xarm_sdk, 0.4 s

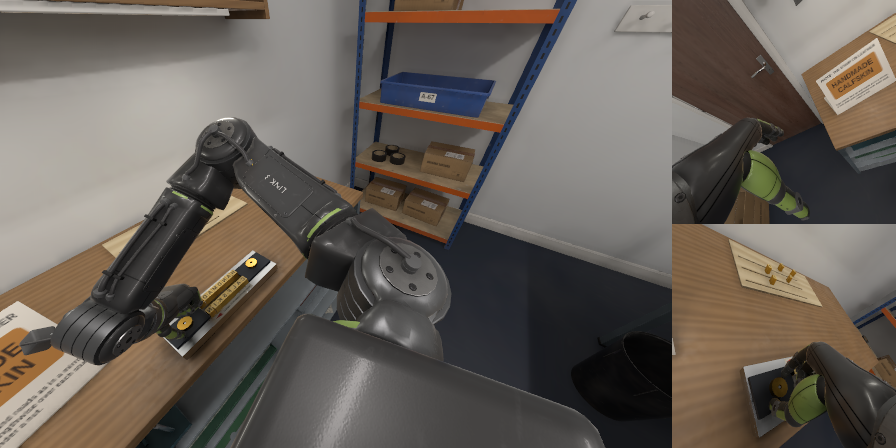R 438 -168 49, -1 1 -100, 54 -84 -1, 21, tips 15 22 124, 15 72 125, 7 43 67, -9 40 59, -21 40 53. L 350 353 344, 0 0 -100, -100 0 0, 96, tips 15 12 123, 21 -106 124, 4 -106 125, -13 -107 122, -28 -104 102. Base. Head -70 42. Camera 50 -76 537, 25 -70 -67, -94 -34 0
right.set_servo_cartesian([438.0, -167.6, 48.6, -179.4, 0.2, 32.6])
right.set_gripper_position(187)
right.move_thumb(14.9, 21.8, 124.1)
right.move_index(15.5, 72.4, 125.1)
right.move_middle(6.8, 43.3, 66.9)
right.move_ring(-9.5, 40.5, 59.4)
right.move_little(-21.2, 39.5, 53.2)
left.set_servo_cartesian([350.0, 353.2, 343.9, 179.9, -0.2, -90.0])
left.set_gripper_position(850)
left.move_thumb(15.1, 12.0, 123.1)
left.move_index(21.1, -105.7, 124.2)
left.move_middle(4.0, -106.2, 125.3)
left.move_ring(-12.5, -106.9, 121.5)
left.move_little(-28.1, -104.4, 102.2)
base.move(0.0, 0.0, 0.0)
head.move(-70.0, 42.3)

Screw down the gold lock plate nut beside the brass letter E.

right.set_servo_cartesian([437.6, -168.6, 47.9, -179.2, -0.1, 82.4])
right.set_gripper_position(194)
right.move_thumb(14.7, 21.2, 124.1)
right.move_index(15.1, 72.2, 125.5)
right.move_middle(5.8, 43.8, 73.7)
right.move_ring(-10.2, 40.4, 64.8)
right.move_little(-21.3, 38.0, 57.7)
left.set_servo_cartesian([350.0, 352.8, 343.9, 179.8, -0.1, -90.0])
